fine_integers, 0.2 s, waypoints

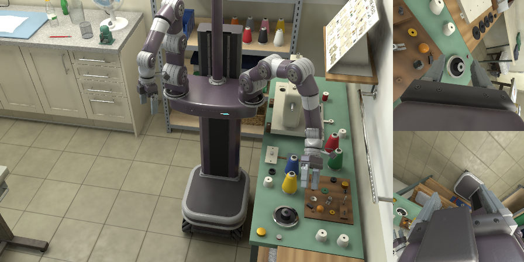R 298 -247 332, 13 -3 -99, -70 -71 -7, 94. L 477 476 144, 77 1 -63, 48 -66 58, 60. Base. Camera 1591 288 1418, -72 -18 -67, -21 98 -4
29798,-24710,33171,-28804,11804,-2111,9400,47726,47569,14356,23283,10633,11075,6000,0,0,0

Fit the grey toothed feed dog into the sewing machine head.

29797,-24709,33169,-28806,11807,-2111,9400,47780,48086,13594,23689,8696,11566,5700,2,10,-2
